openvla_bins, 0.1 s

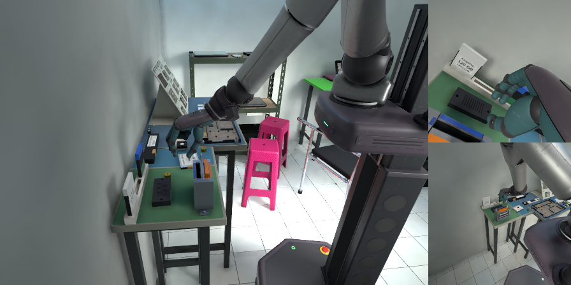R -90 28 719, -25 87 42, -96 -18 -20, 23, tips 15 27 125, 24 65 125, 7 65 125, -10 40 66, -22 39 60. Base. Camera 502, 1 -88 -47

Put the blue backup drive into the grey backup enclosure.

119 126 132 128 127 130 60 128 128 128 128 128 128 128 128 128 128 128 128 128 128 128 128 128 128
